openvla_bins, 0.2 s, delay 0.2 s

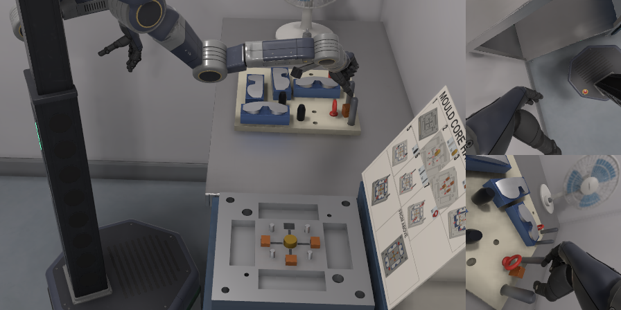R 327 -192 1828, 51 67 53, -1 -62 79, 19, tips 15 23 124, 15 70 125, 6 44 75, -10 40 66, -22 39 60. L -367 -298 2032, -68 65 34, -64 -30 -70, 96, tips 15 12 123, 21 -106 124, 4 -106 125, -13 -107 122, -28 -104 102. Base. Camera 1087, 1 -79 -62

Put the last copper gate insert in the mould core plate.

128 139 137 128 128 129 49 128 128 128 128 128 128 128 128 128 128 128 128 128 128 128 128 128 128 128 128 128 255 128 128 128 128 128 128 128 128 128 128 128 128 128 128 128 128 128 128
